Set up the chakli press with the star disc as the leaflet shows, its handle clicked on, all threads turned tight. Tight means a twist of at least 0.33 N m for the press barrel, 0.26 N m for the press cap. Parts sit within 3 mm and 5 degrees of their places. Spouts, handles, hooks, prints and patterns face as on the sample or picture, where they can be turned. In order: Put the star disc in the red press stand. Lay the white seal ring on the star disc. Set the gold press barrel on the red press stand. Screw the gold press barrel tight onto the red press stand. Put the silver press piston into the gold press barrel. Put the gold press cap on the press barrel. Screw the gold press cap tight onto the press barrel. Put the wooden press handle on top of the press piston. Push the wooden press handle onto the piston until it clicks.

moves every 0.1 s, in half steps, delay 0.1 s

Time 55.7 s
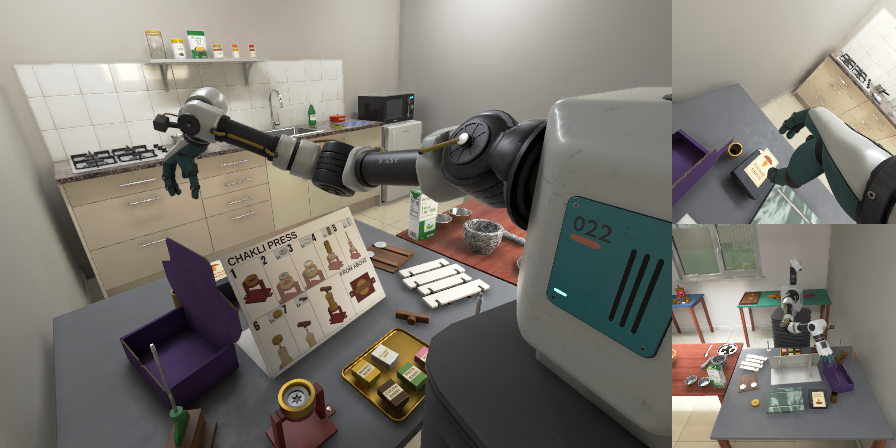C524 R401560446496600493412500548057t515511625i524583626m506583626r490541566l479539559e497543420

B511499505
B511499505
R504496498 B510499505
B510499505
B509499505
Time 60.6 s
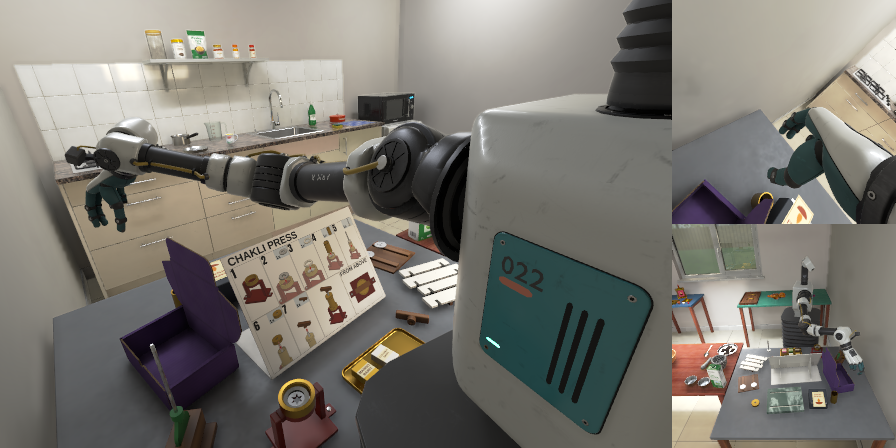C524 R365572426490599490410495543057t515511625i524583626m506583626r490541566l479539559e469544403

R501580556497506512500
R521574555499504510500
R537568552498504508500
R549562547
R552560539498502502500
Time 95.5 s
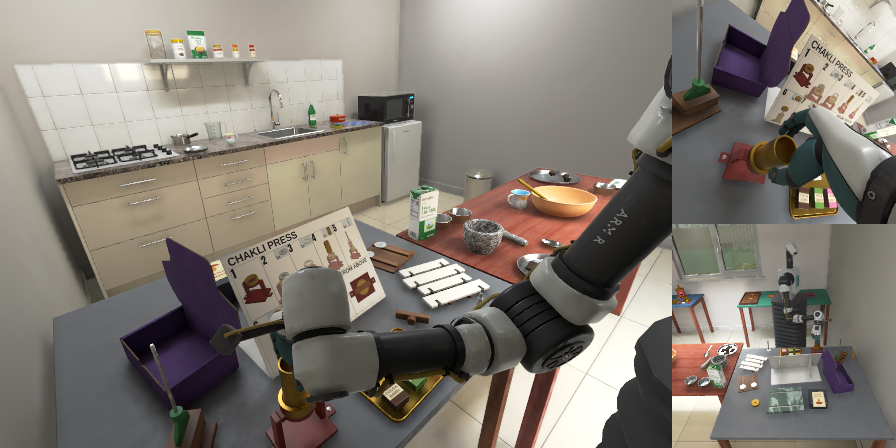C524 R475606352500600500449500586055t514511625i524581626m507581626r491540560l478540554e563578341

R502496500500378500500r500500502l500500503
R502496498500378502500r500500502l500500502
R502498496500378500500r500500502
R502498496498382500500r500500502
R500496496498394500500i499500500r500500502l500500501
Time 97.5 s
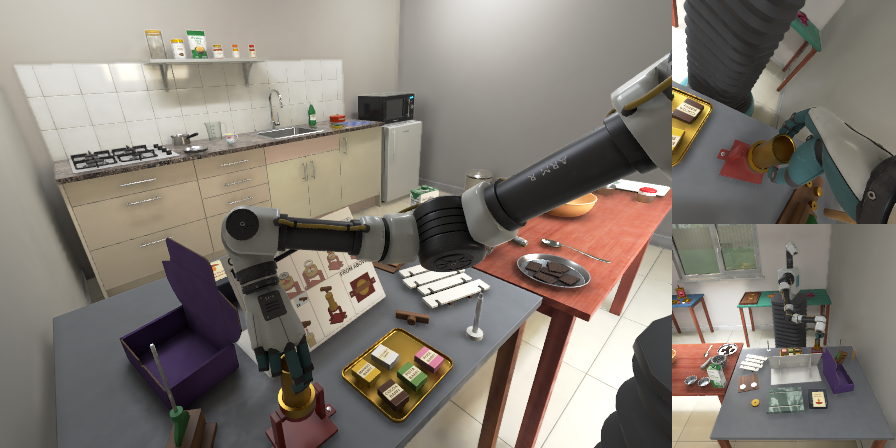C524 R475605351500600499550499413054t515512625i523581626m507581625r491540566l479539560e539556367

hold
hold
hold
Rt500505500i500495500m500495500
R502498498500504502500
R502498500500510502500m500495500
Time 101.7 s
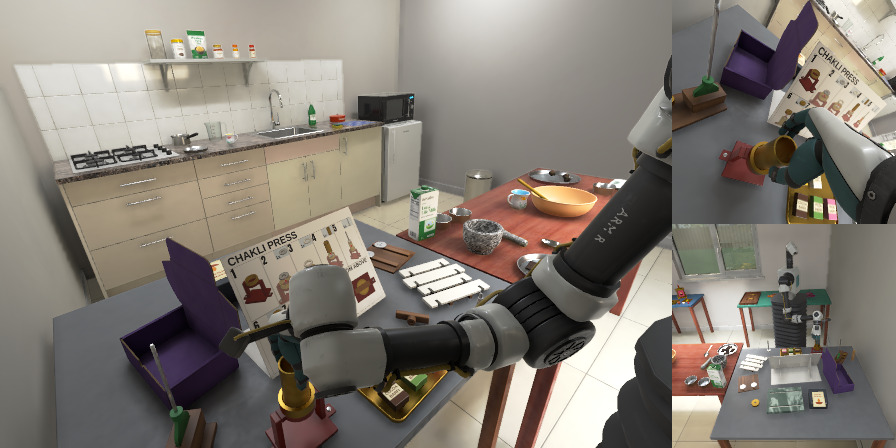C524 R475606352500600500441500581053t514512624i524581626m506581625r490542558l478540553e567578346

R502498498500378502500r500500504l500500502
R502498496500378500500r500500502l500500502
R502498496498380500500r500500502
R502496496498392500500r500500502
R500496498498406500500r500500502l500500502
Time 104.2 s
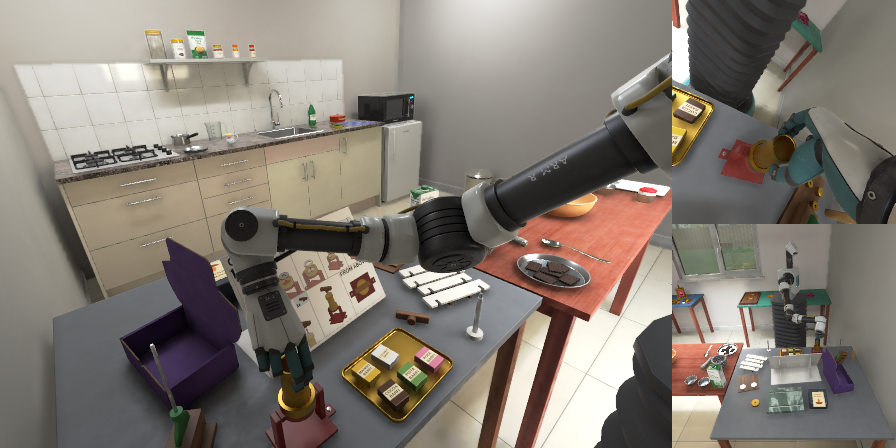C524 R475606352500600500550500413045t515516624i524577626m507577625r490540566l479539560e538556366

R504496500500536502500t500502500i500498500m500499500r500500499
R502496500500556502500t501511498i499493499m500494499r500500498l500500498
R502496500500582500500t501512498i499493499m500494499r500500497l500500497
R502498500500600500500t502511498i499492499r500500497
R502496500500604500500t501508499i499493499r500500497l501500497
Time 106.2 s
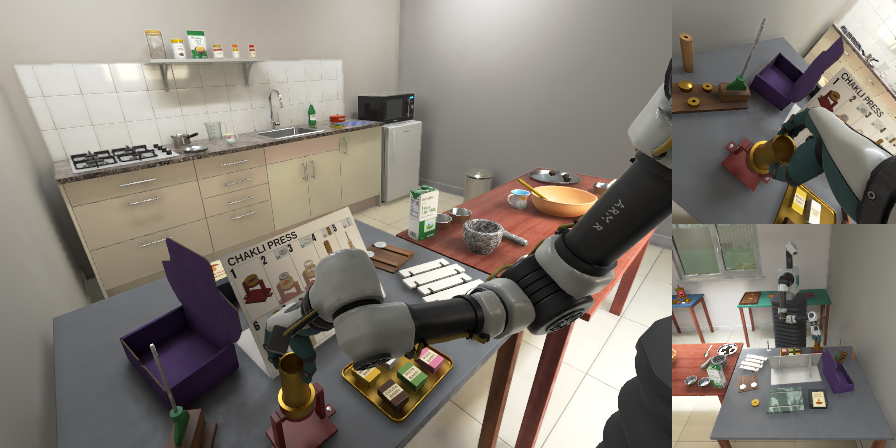C524 R476606352499600499428500570042t515517624i524574626m506574625r490540564l478540558e571577352

Ri500500499
hold
hold
Rt502503500i500499500
Rt502514498i499494500m500495499r500500499l500500499
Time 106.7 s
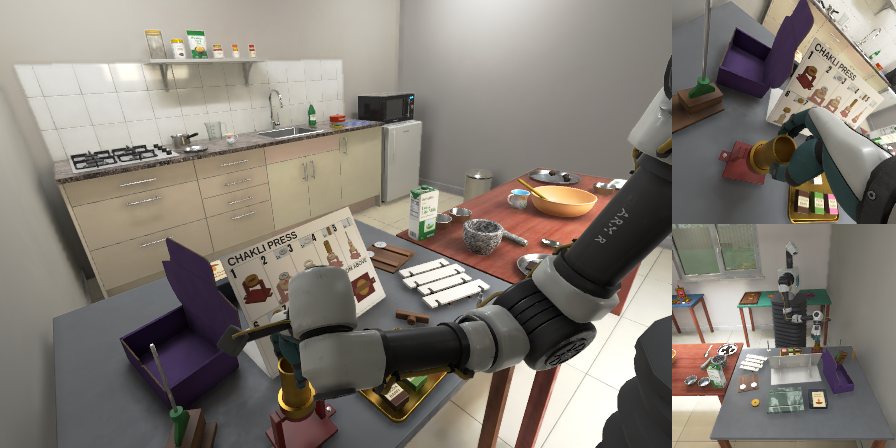C524 R476606352499600500453500588042t514517624i524574625m506574625r490540565l479540559e565579342

R500498498500502500500t503529493i498487498m500487496r500500497l500500498
Rt505542484i498479494m499480492
Rt504535488i498483495m499484494r500500497l501500498
R500496500t504533489i498484496r500500497l501501498
R500496500500504500500t505537487i498482495m500483494l501501498
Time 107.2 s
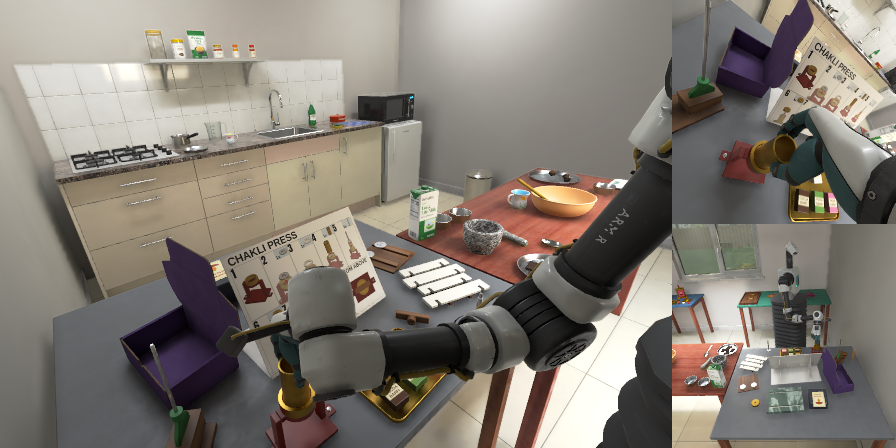C524 R476606352499600500454500589037t515520624i524572625m506573625r490540562l479540556e564579342

R500496500500514500500t505541484i498480494m500481493r500500497l500500498
R500498500502524500500t506543482i498479494m500480492l500500498
R500498500502530500500r500501497l500500498
R500498500500532500500l500501498
R500498500500532500500
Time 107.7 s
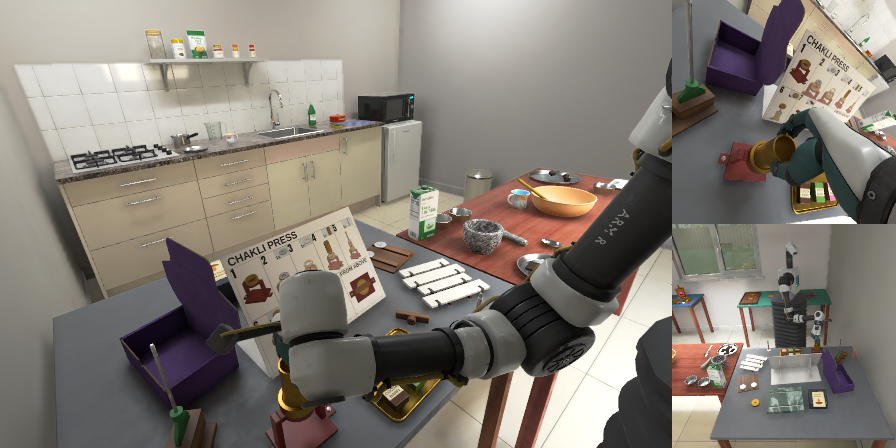C524 R476606352500600500466500594037t515521624i525572625m506572625r490541558l479540553e562578339

R500498500500530500500
R500498500500528500500r499501499l500501499
R500498500500524500500
hold
hold
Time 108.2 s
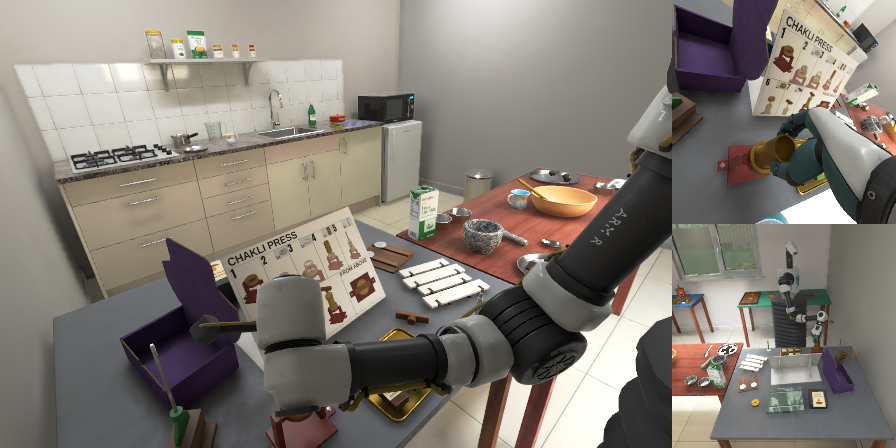C524 R476606352499600499487500599037t515520624i525572625m506572625r490542557l478541551e556577336

hold
R500498500500510500500
R500498500500518500500
R500498500502522500500
R500498500502520500500
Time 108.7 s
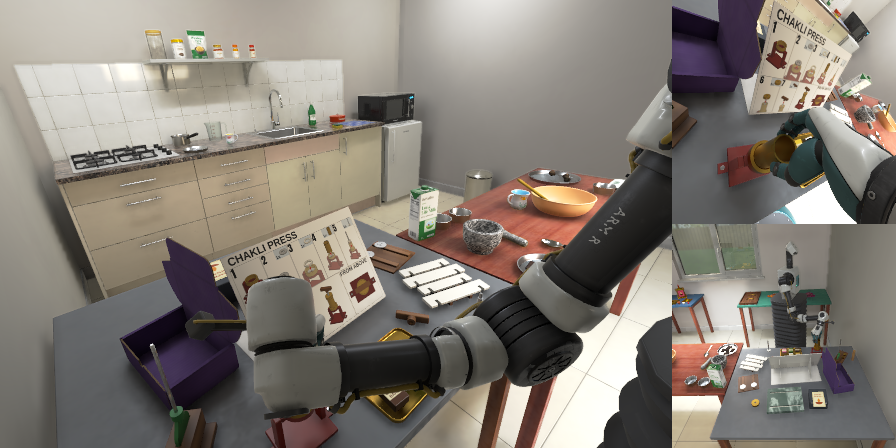C524 R476606352500600499498501600037t515520624i525572625m506572625r490542556l478542551e555577335

R500498500500514500500
hold
hold
Rt505533489i497484496m500485495r500501500
R500498500500494500500t501512498i499495499m500495499
R500498500502482500500t500499500i500501500m500501500r500499500
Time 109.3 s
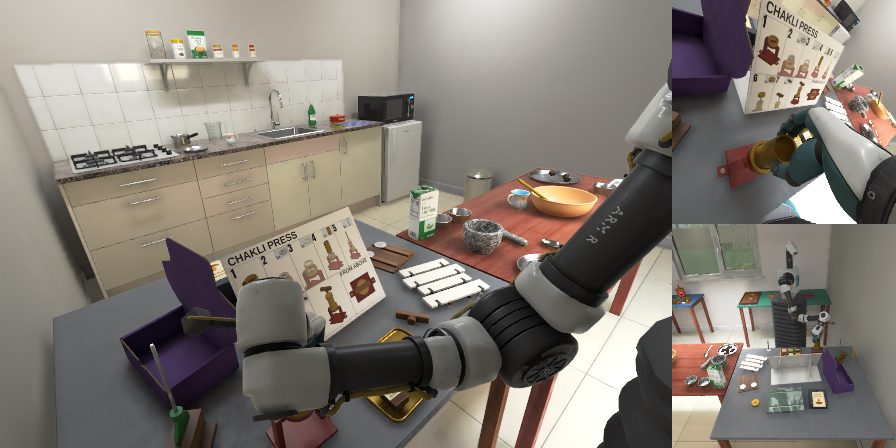C524 R476606352500600500506500600037t514520624i525572625m506572625r490542556l478542551e552576334

R500498500500464500500t500497500i501503500m500503500r500499500
R500500498500430500500t500496500i501505500m500505500
R500498498500400500500t501492499i500510500m500511500r500499504l501498502
R504498500502384502500i499506500m500508500l501497503
R504496500500380502500t500497500i499503500m500503500r500499508l501498506
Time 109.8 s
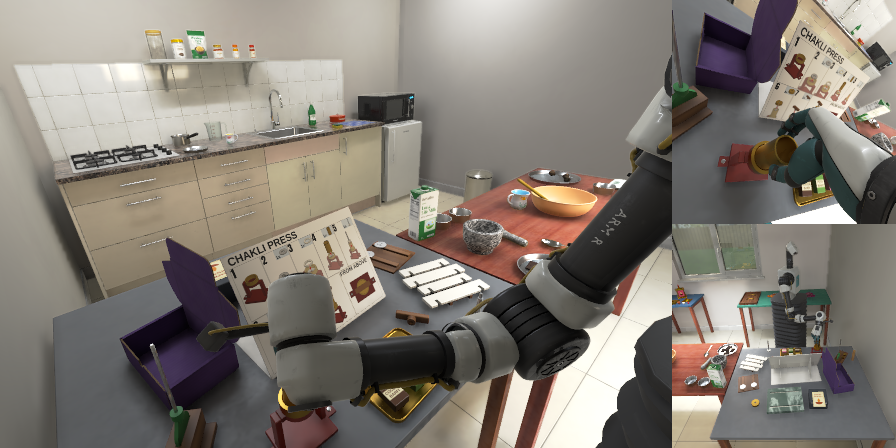C524 R475607352500600500464500593048t515514624i525578625m506578625r490541557l478541551e562578340

R504496498500378502500l500499505
R502496496500378500500t500502500
R502496496500378500500t500502500r500500502l500500502
R500496496500380500500l500500502
R500496496498392500500r500500501
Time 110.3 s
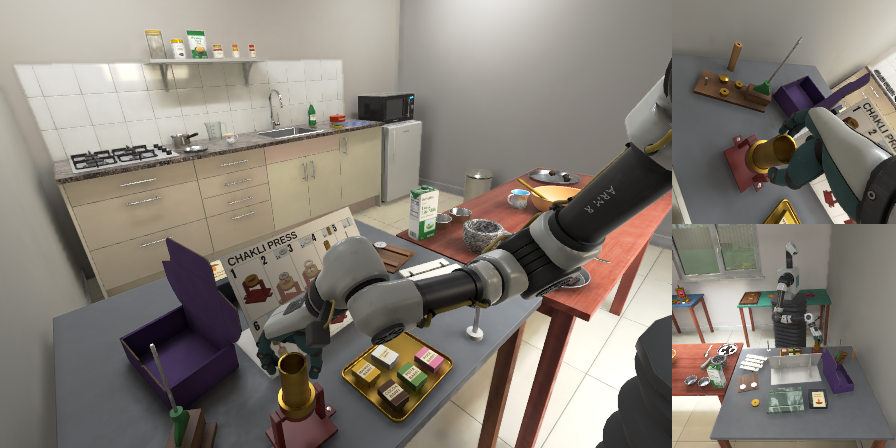C524 R476607352500600501402500518054t515512624i524581625m506581625r490540565l478539558e576568372

R500496496498404500500r500500501
R500496496498414500500
R500496498498418500500
R500496500500420500500
R500496500500420500500
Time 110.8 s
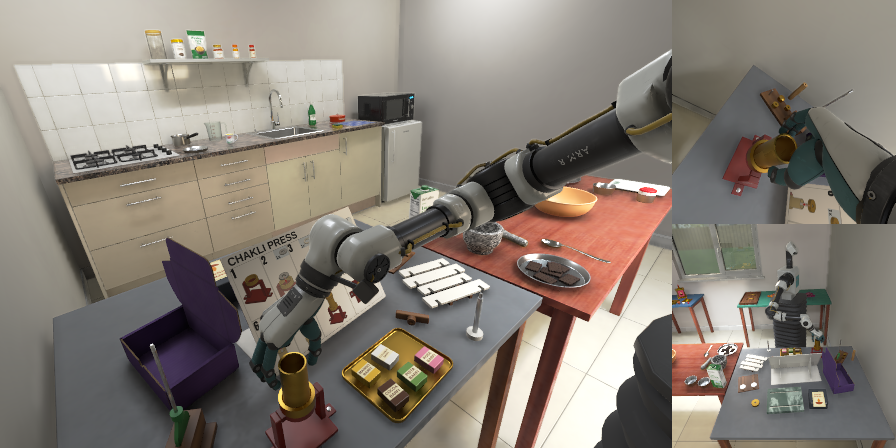C524 R476607352500600501419500441053t515513624i524581625m506581625r490540566l478539559e569546393

R500496498500416500500
R500496496498414500500
R500496496500406500500
R500496496500396500500
R500496496500392498500
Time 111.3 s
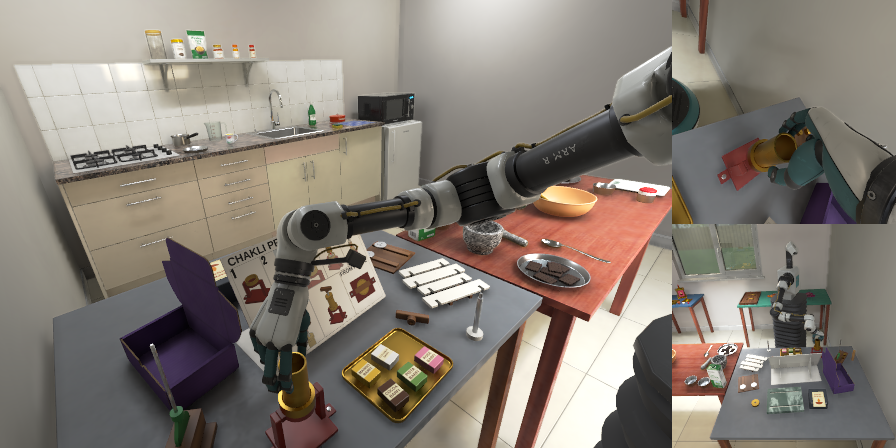C524 R476607352499600500478500403053t515513624i524581625m506581625r490540566l478539559e557549387

R500496496500398498500
R502496496502418498500
R504496498502452500500
hold
hold
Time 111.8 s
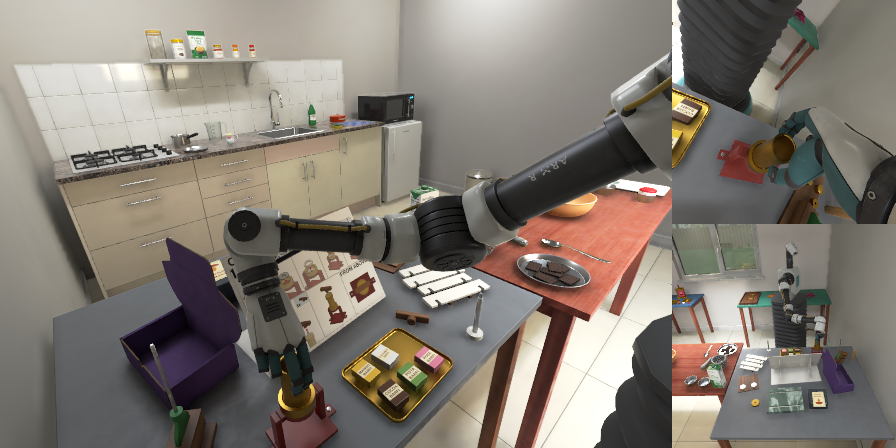C524 R475606351500600499549499413053t515513624i524581625m506581625r490540566l478539559e539556366

hold
hold
hold
Rt500505500i500495500m500495500
R502498500502502500500
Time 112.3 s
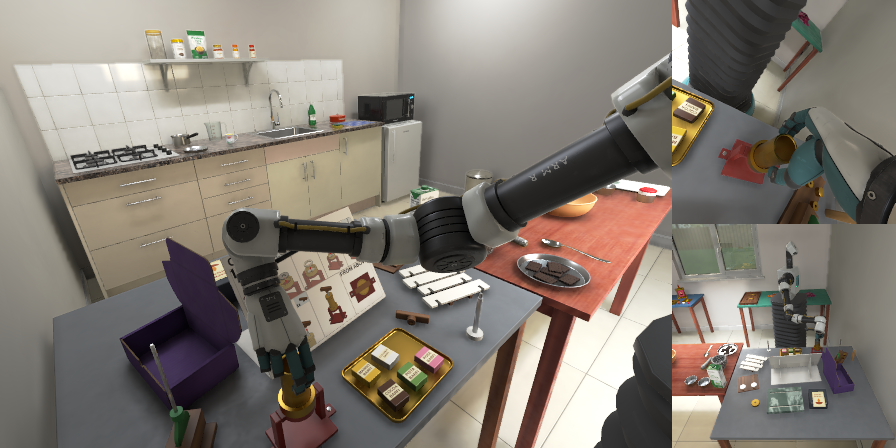C524 R475606352499600499550500413053t515513624i524581625m506581625r490540566l478539559e539556366

R502498500502510500500t500505500i500495500
R502498500500520500500t500502500i499499500m500499500
R502496500500540500500t501510499i499495499m500496499r500500498l501500499
R502496500500560500500t501520497i499490499m500491498r500500497l501500497
R502496500500584502500t501521496i499489499m500490498
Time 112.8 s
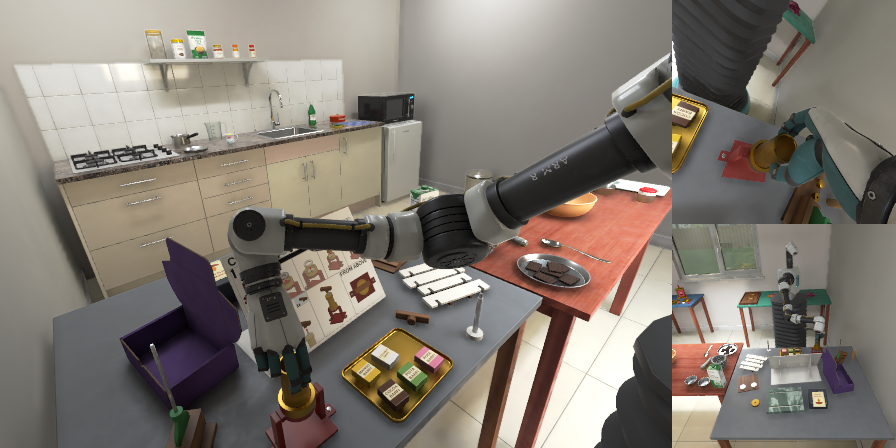C524 R475607352500600500542500409043t515518624i524576625m506576625r490540566l478539559e542556370

R502496500500602502500t501515497i499491499m500493498r500500497
R502496498498604502500t501512498m500493499r500500497l501501497
R502496498498596502500t501508499i499493499m500495499
R500496498500586502500t501505499i499495499m500496499r500500497
R500496498500582500500t501504499i499496499m500497499r500501497l500500498
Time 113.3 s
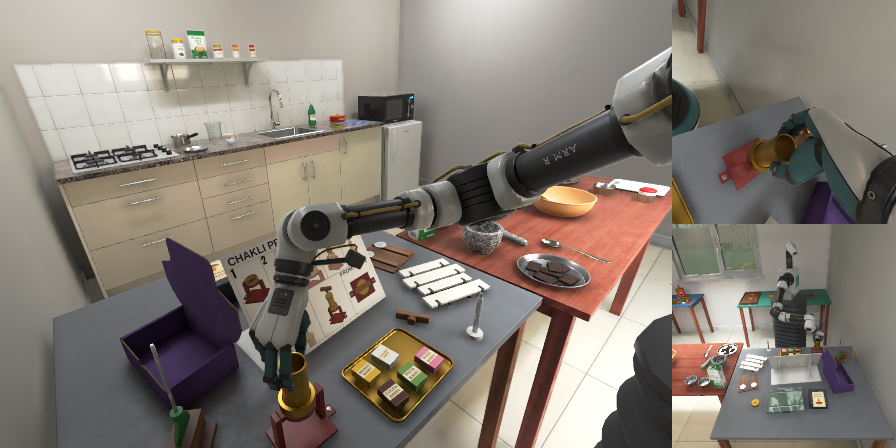C524 R476607352500600500468500405039t515521624i524575625m506575625r490540561l479540555e560547390

R500496498500580500500t501502500m500498500r500501498l500501499
R500496496498580502500t500502500i499497500m500499500r500501500
R500496496498582502500t500501500i499498500r500501502l500500502
R500496498500588502500r500500502
R500496498500594500500i500499500m501500500r500500503l500499503
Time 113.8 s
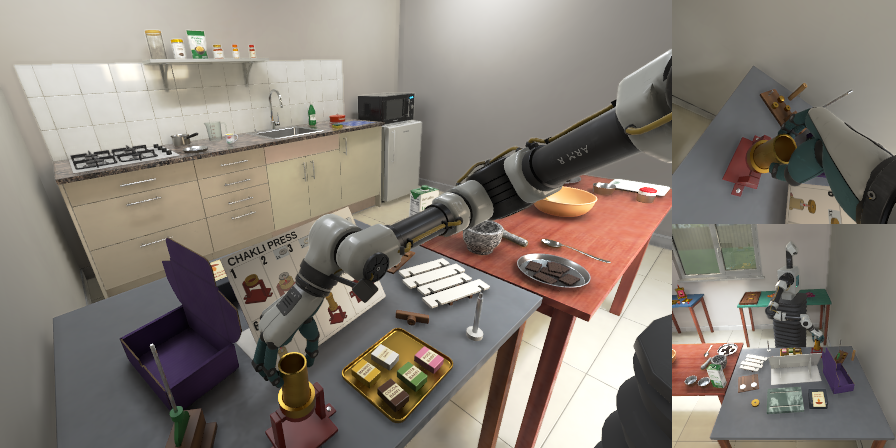C524 R476606352500600500412500452041t515518625i524575625m506575625r490541560l479541554e571548392

R500496498500606500500t500501500
R498496498500616500500r500500502
R498496498502622500500t501501500m499500500l500500501
R500498498502622500500t501502500m499499500r500499501
R500498496502620500500l500500501
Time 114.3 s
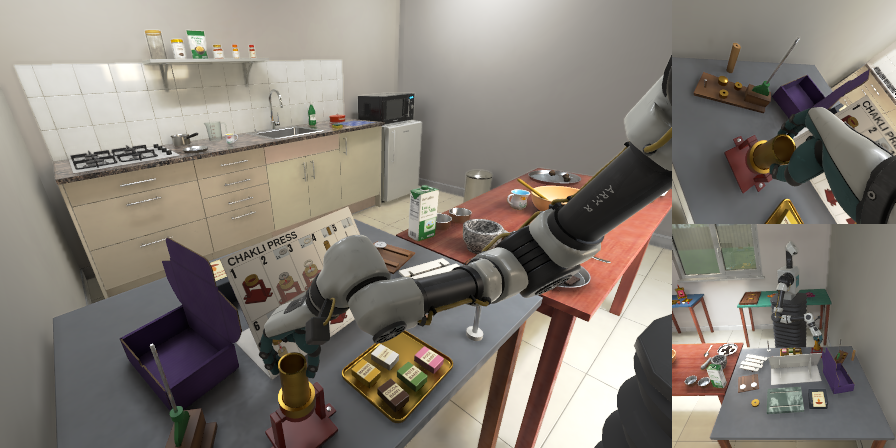C524 R476606352499600499404500530042t514517625i524575626m507575625r490541563l479540557e575573365

R500498496502604498500r500500501
R498496496502562498500
Rt502502500
R500498500500504500500
Rl501500501
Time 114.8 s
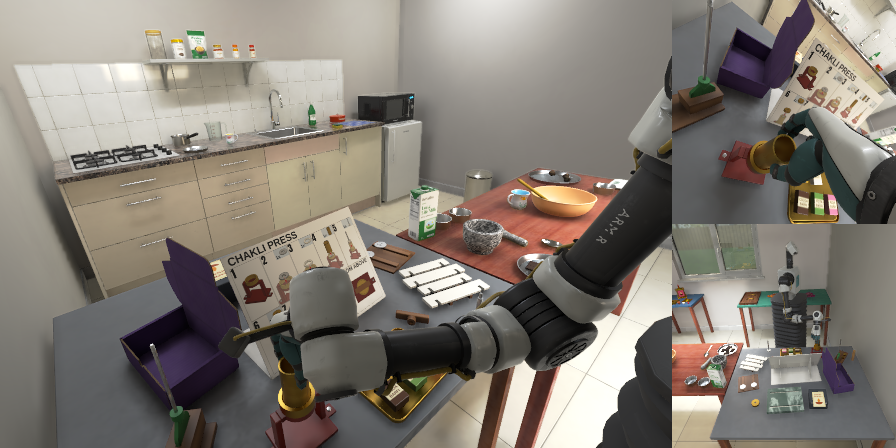C524 R476606352499600500453499588042t513517625i524575626m506575625r490541564l478540558e565579342

hold
Rt502504500i500499500
Rt503516497i499492499m500493498l500500499
Rt504531491i498485496m500486495r499500498l500500498
R498498498500502500500t506545482i498478494m499479492r499500497
R498496498l500500498
Rt507545481i498477493m500479492r500500497l501500498
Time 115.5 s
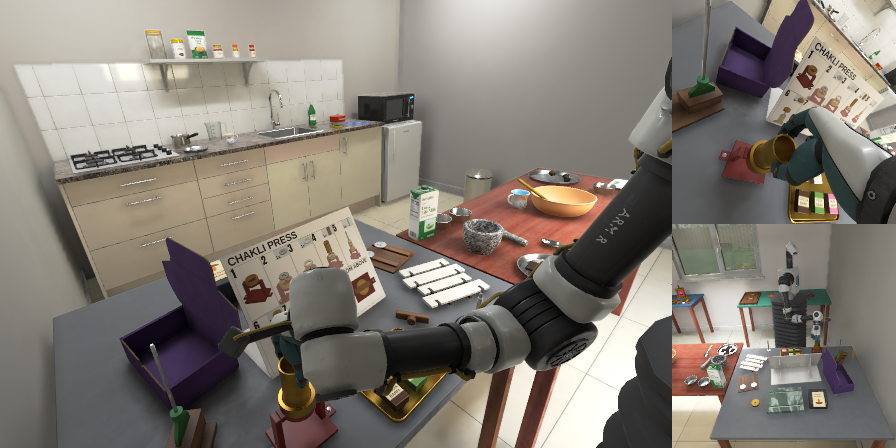C524 R476606352499600500454500589038t513520624i524573625m506572625r490541563l479540557e565579342

R498496500500502500500l501501498
R498496500500510500500r500501497l501501498
R498496498500520500500
R498496498500528500500t508544481r500501497l500500498
R498496498500532500500
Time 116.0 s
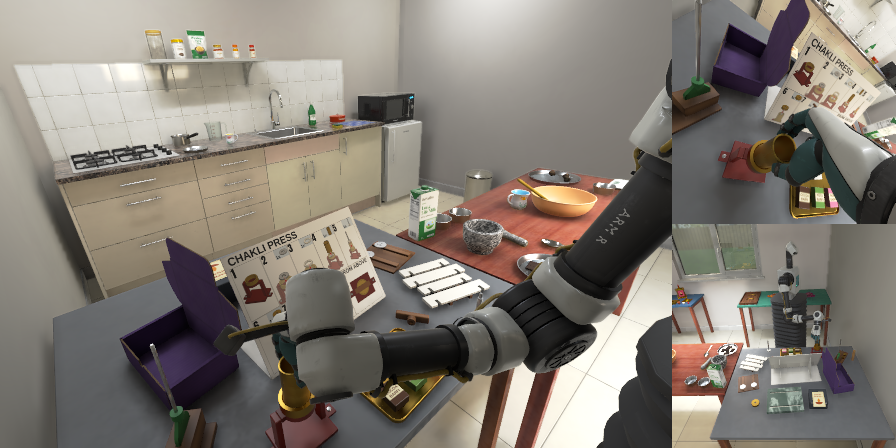C524 R476606352499600500460500592037t512521624i525572625m507572625r490541559l479541554e563579341

R498496498500532500500t510544481r500501498l500500498
R498496498502532500500
R498496500502528500500
R498496500500524500500i496477493r500501499l500501499
R498496500500516500500
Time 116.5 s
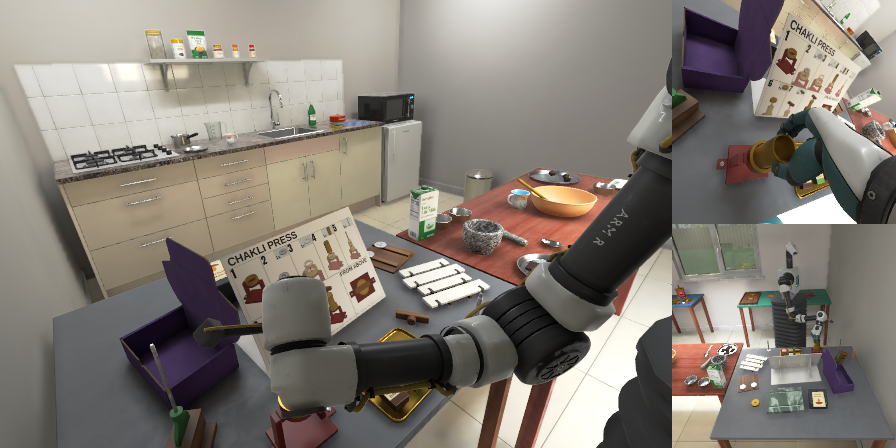C524 R476606352500600500485500599037t512520624i525572625m507572625r490542557l479541552e558578336

hold
hold
Rt510545481
Rt507531491i497485497m499486496
R498496500500498500500t501508499i499496499m500497499
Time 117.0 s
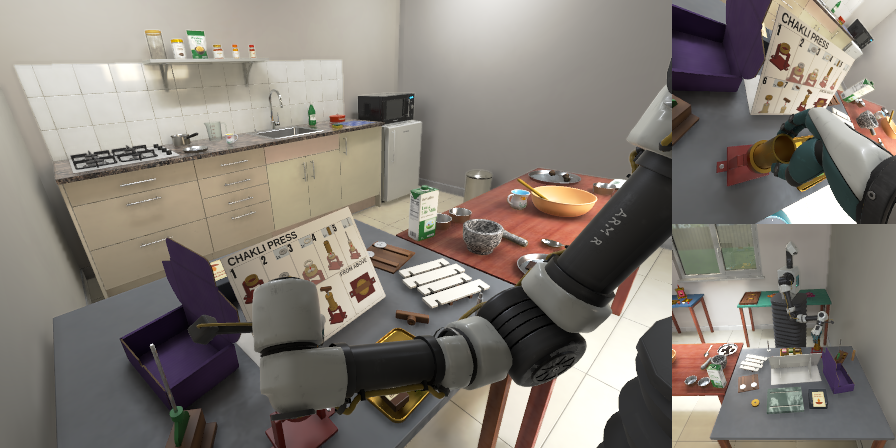C524 R476606352500600500491500600037t513520624i525572625m507572625r490543556l478542551e556577335

R496496500500492500500t499499500i500501500m500501500
R498498500500478500500t499497500i501503500m501504500
R498498498500458502500t500493499i501507500m501507500r500500501l500500501
R500498498500424500500t502492499i500510500m500511500r500500503l500498504
R502498500500396500500t503494499i499505500m499505500r500499504l500499503
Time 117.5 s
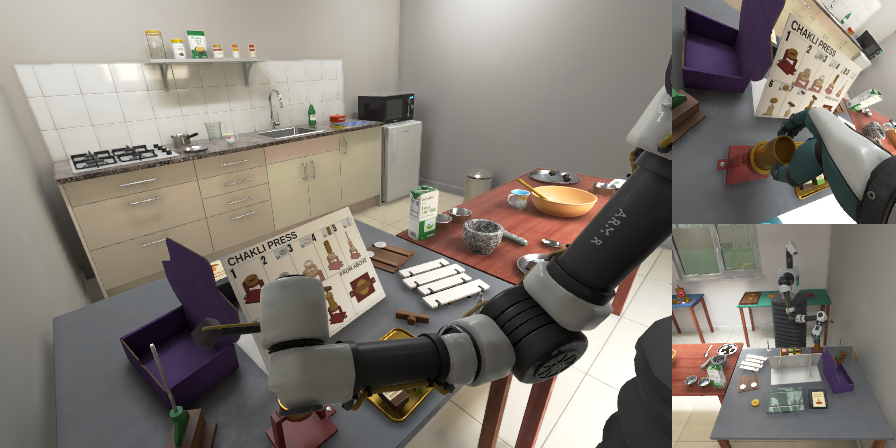C524 R475606352500600500478500598045t512516624i525576625m507576625r490543556l478542551e559578337

R504496500500382500500t502499500m499501500r500498507l501498505
R504496500500378502500l500500503
R504496498500378502500t500503501r500500503l500500503
R502496496500380500500r500500502l500500502
R502496494500384500500r500500502
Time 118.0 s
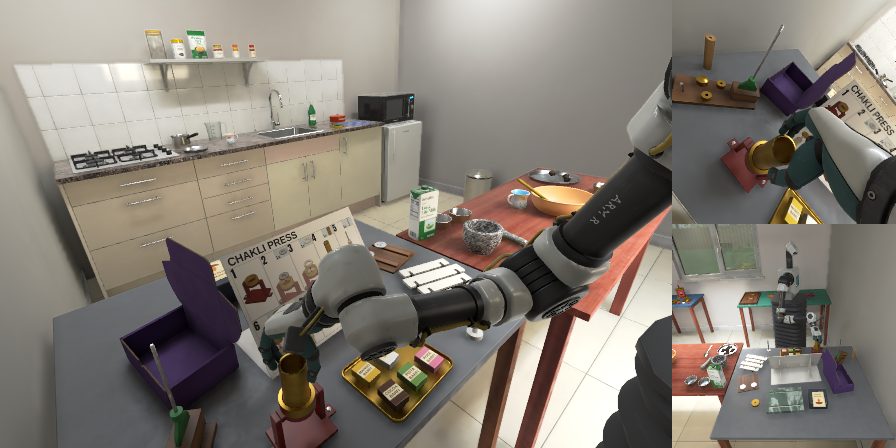C524 R475607352500600500408500539054t515511624i524581625m506581625r490541564l478540557e575573364

R500496496498390500500
R500498498498404500500l501500501
R500496498498420500500r500499501
R500496498498452500500
Rl500499501
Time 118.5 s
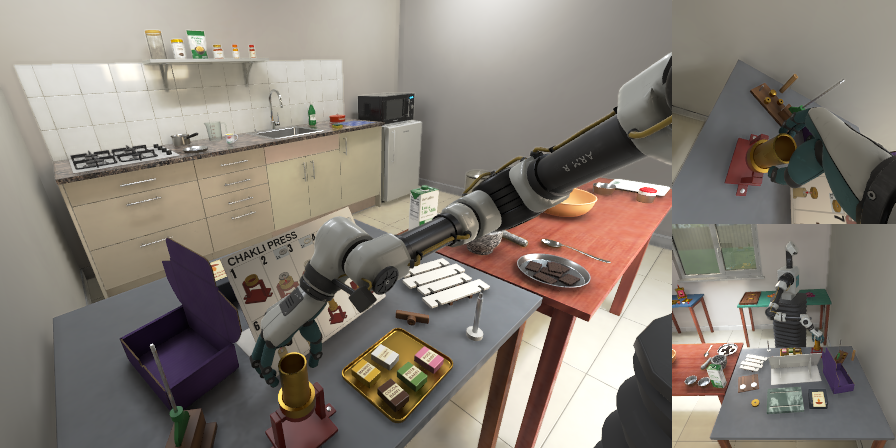C524 R476607352500600500408500461053t515513625i524581625m506581625r490541565l479540558e572550391

R500496498500496500500
hold
hold
R500498498500502500500t500505500i500495500m500495500
R500498498500504500500
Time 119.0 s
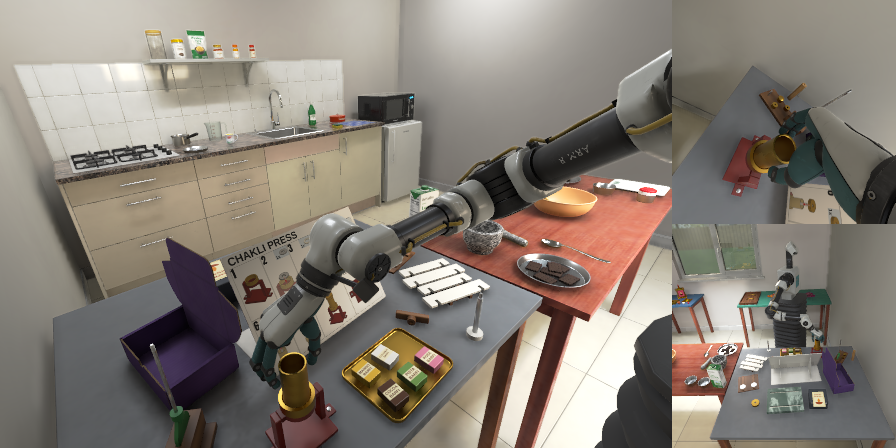C524 R476606352499600500415500447053t515513625i524581625m506581625r490540566l479539560e570547393

R500498498500510500500i500495500
R500498498500518500500t501503500i500498500m500499500
R500498498500538500500t501512498i499494499m500495499r500501498l500501498
R500498498500560500500t502520496i499491499m500491498r500500497l501500497
R502498496500586500500
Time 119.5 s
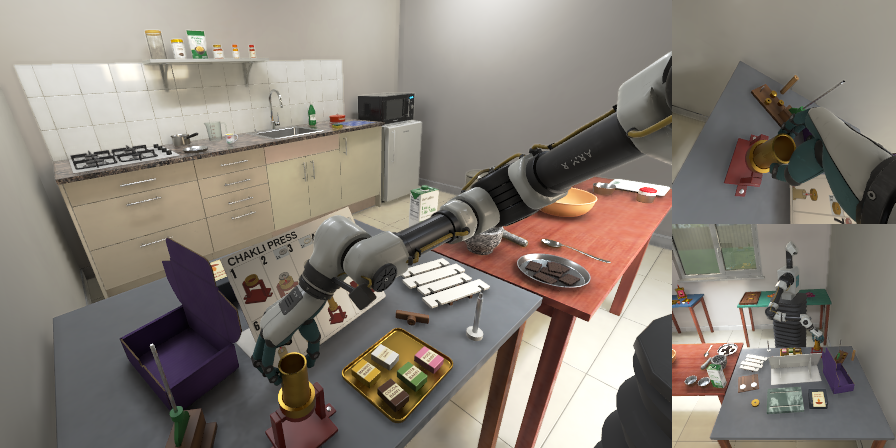C524 R476606352500600500407500464040t514519624i524575625m506574625r490540565l478539559e572550391

R500498496500602500500t502515497r500500497l501501497
R498498496500612500500t502510498i499494499m500496499r500500497l501501497
R498498498502614500500t503507499i499496499m500497500
R500498498502616500500t509505500i499498500m499498500r500500497l500500498
R500496496500612500500t511504501m499499500
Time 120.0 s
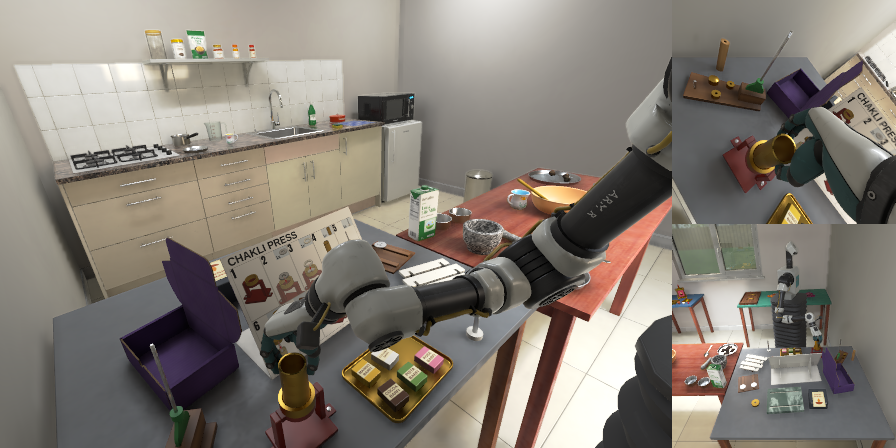C524 R476607352499600500412500547037t506521623i524573625m507573625r491540561l479540554e575573365

R498496492500592500500t511502501i499499500m500501500r499501499l499501499
R493496488500568500500t512499501l500500501
R493496490502536500500t511499501i499500500r499501502l500500502
R494496492500516500500l501499503
Rt507501500m500501500r500500503
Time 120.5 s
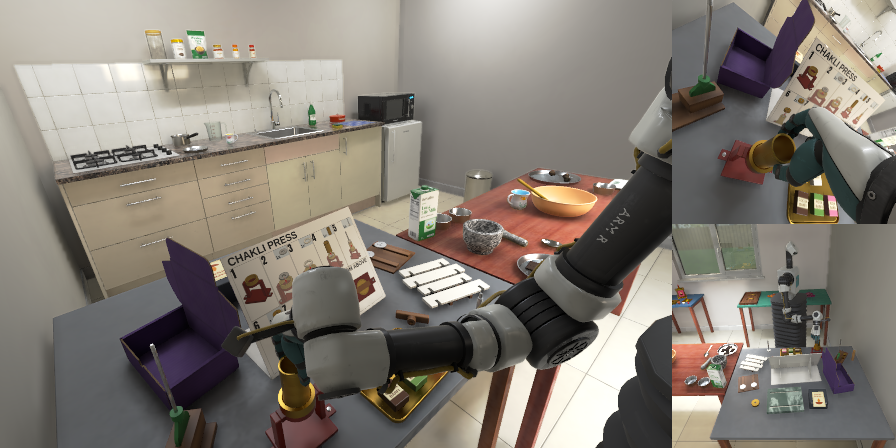C524 R476606352499600500453499588040t511519624i523575626m506574625r490541561l478540555e565579343

Rl500499502
Rr500500502
Rt507512499i500494499m500495499l500500501
Rt508527494i499487497m500488497r500500499l501501499
R496498498500500500500t509541485i498479494m499481493r500500497l501501498
Rt510544482i498477493m499480492
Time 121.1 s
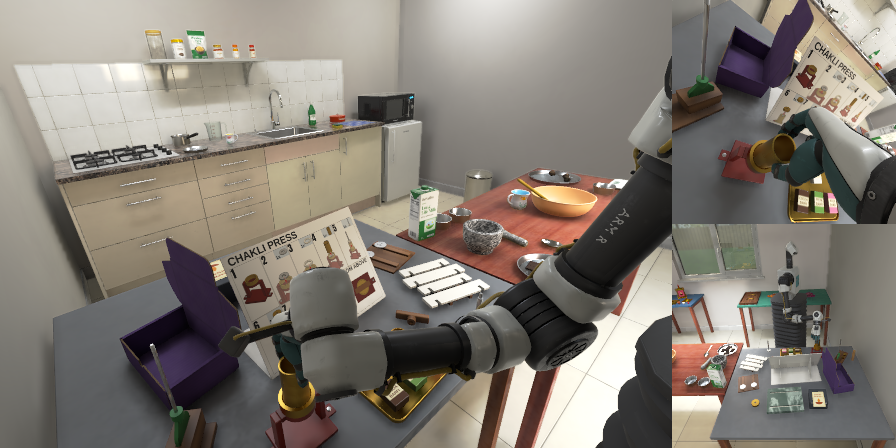C524 R476606352499600500454500589038t512520624i524574625m506573625r490541563l479539557e565579342

R496496498500502500500t510544481i498476493m499479492r500500497l500500498
R496496498m500480493r500501497l500500498
R496496498500506500500l500501498
R496496498500516500500t511544482i496476493r500501497l500501498
R496496498500526500500
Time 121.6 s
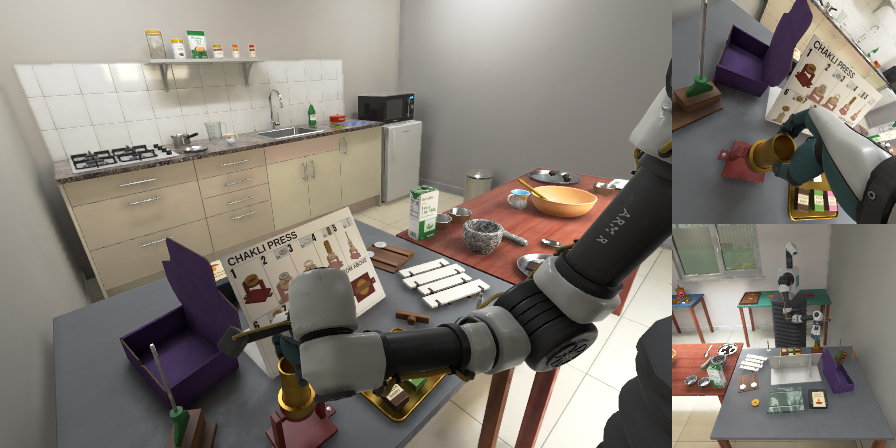C524 R476606352500600500456500590036t511521624i525573625m506572625r490541559l478540554e564579342

R496496498500530500500t513544481r500501498l500501498
R496496498500532500500
R498496498500532500500t518544481m498479492r500501499
R500496500500532500500
R500496500500528500500t523544481m498478491
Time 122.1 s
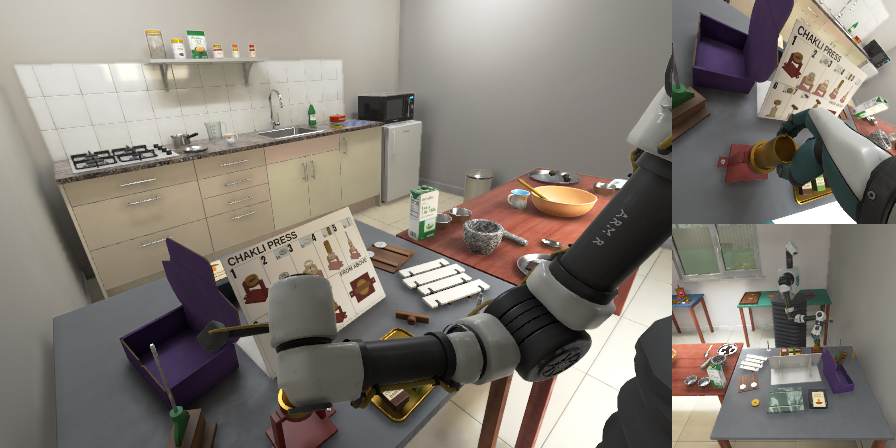C524 R476607352499600500477500597035t504522623i525571625m507573625r490542556l478542551e559578337

R502496500500522500500t525545480
hold
hold
hold
hold
